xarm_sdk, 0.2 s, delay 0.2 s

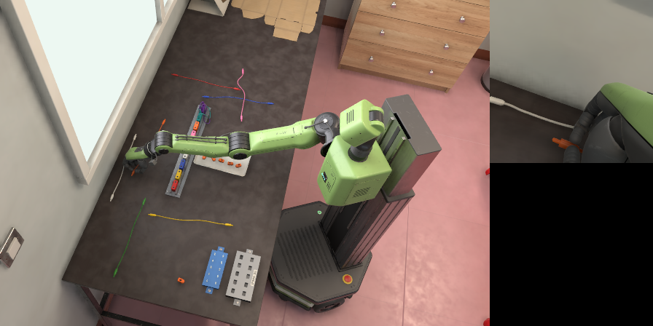R 785 -319 27, 17 18 -97, 80 -59 3, 0, tips 18 37 105, 19 56 107, 7 45 63, -10 43 55. Base. Camera 766 708 1669, -21 -49 -84, -95 29 7
arm.set_servo_cartesian([785.4, -318.8, 26.5, 178.2, -14.5, 54.0])
arm.set_gripper_position(0)
arm.move_thumb(17.9, 37.5, 105.1)
arm.move_index(18.7, 55.9, 107.0)
arm.move_middle(6.6, 44.8, 62.8)
arm.move_ring(-10.0, 43.5, 55.3)
base.move(0.0, 0.0, 0.0)

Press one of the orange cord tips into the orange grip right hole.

arm.set_servo_cartesian([781.2, -328.2, 87.5, 170.4, -6.2, 65.3])
arm.move_thumb(17.9, 42.2, 103.4)
arm.move_index(19.7, 49.8, 103.9)
arm.move_middle(6.6, 44.6, 63.4)
arm.move_ring(-10.0, 43.4, 56.0)
base.move(-0.1, 0.0, 0.0)
